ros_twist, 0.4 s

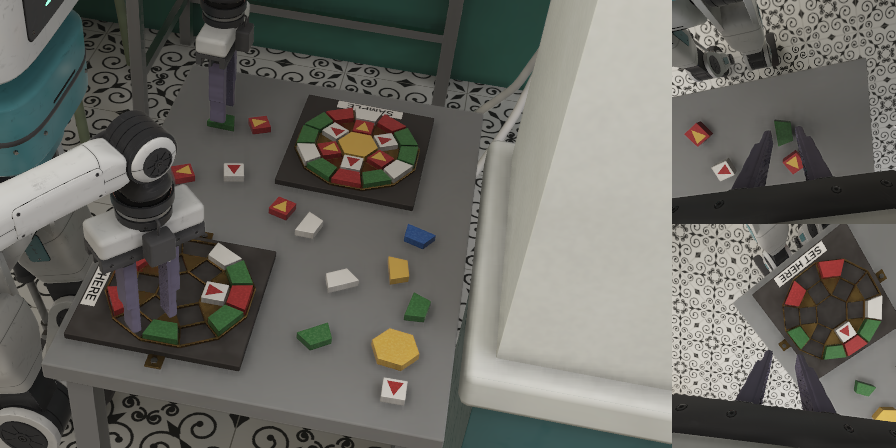R 355 -305 949, 0 0 -100, 71 71 0, 37. L 311 207 887, -1 0 -100, 5 100 0, 37. Base. Camera 655 -1115 1896, -8 73 -68, 98 18 8

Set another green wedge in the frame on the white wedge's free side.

right_twist: {linear: {x: 0.000, y: 0.000, z: 0.000}, angular: {x: 0.00, y: 0.00, z: 0.00}}
right_gripper: {position: 0.037}
left_twist: {linear: {x: 0.001, y: 0.001, z: -0.039}, angular: {x: 0.00, y: 0.00, z: 0.00}}
left_gripper: {position: 0.037}
cmd_vel: {linear: {x: 0.000, y: 0.000}, angular: {z: 0.000}}
